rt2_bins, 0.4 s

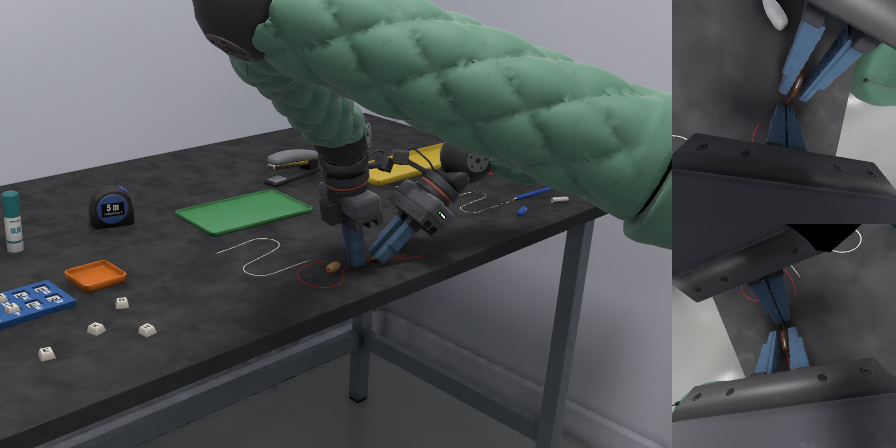R 784 169 18, 13 69 -71, 98 -18 0, 14. L 792 210 14, -1 -17 -98, -100 4 0, 1. Camera -244 968 573, 77 -53 -36, -56 -83 4

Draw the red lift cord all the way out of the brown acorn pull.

0 129 128 128 128 128 128 238 124 128 134 128 128 128 254
